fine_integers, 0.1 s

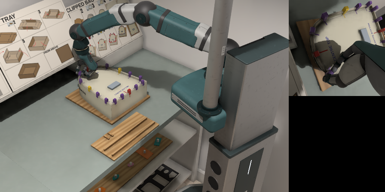R 622 333 907, 33 36 -87, -64 -59 -49, 6, tips 22 19 125, 20 40 113, 5 40 64. Base. Camera -830 993 1979, 65 -46 -60, -57 -82 1
62206,33287,90689,-24360,10509,-2329,650,2234,1867,12480,2002,4002,11256,496,4032,6384,0,0,0

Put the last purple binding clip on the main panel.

62186,33258,90559,-24364,10507,-2343,0,2277,2389,12418,2006,3648,11006,473,4011,6431,0,3,0
